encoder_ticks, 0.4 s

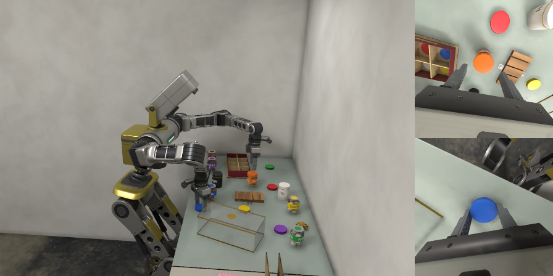R joints 108 22 -130 128 83 -54 -123, 291 -86 14, 0 0 -100, -72 70 0, 55. L joints 90 42 -85 87 90 -94 -118, 502 217 134, 0 0 -100, 29 -96 0, 72. Torso joints 316. Base. Camera 680 -1537 938, -23 91 -35, 97 25 2
3271,2293,574,3505,2988,1429,652,55,3069,2524,1077,3036,3066,973,701,72,316,0,0,2048

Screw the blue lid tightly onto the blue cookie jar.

3290,2298,587,3513,3013,1420,638,45,3069,2524,1077,3036,3066,973,701,72,316,0,0,2048
